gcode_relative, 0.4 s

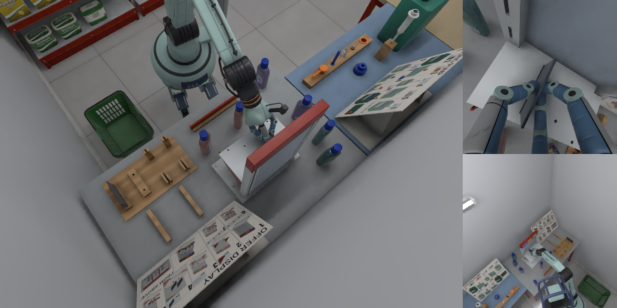R 583 86 171, 54 20 -82, 29 -96 -5, 1, tips 0 -10 147, 5 5 146, -6 5 145. Base. Camera 854 -183 975, -31 15 -94, 41 91 1

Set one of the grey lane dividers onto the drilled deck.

G91 G1 X0.0 Y0.0 Z0.0 A0.0 B0.0 C0.0 S8.7
M100 (thumb) 0.0 -19.1 8.4
M100 (index) 17.7 14.5 10.3
M100 (middle) -16.7 11.6 9.4
